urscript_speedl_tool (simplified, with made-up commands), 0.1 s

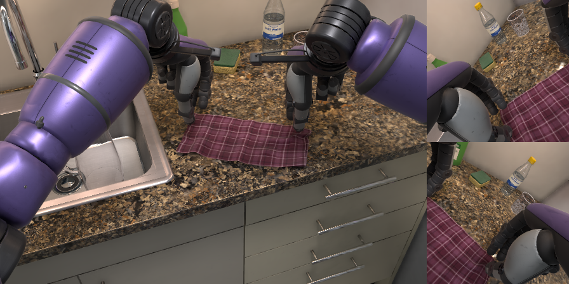R 177 645 792, 0 100 -2, 8 2 100, 15, tips 27 62 218, 42 102 220, 11 103 220, -17 71 112, -38 69 101. L -76 641 835, 0 100 -2, -25 -2 -97, 40, tips 26 -48 218, 42 -114 219, 11 -116 220, -17 -70 115, -37 -69 104. Camera 713, -3 67 74, 100 4 0

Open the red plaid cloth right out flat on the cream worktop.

right: speedl(in_tool([-0.003, 0.012, 0.003, 0.00, 0.00, 0.00]), a=5)
right: rq_move(206)
right: set_thumb([0.000, 0.000, 0.000])
right: set_index([0.000, 0.000, 0.000])
right: set_middle([0.000, 0.000, 0.000])
right: set_ring([0.000, 0.000, 0.000])
right: set_little([0.000, 0.000, 0.000])
left: speedl(in_tool([0.004, -0.026, 0.011, 0.01, -0.02, 0.05]), a=5)
left: rq_move(198)
left: set_thumb([0.005, -0.028, -0.005])
left: set_index([0.000, 0.000, 0.000])
left: set_middle([0.000, 0.000, 0.000])
left: set_ring([-0.005, 0.000, -0.010])
left: set_little([0.000, 0.000, 0.000])
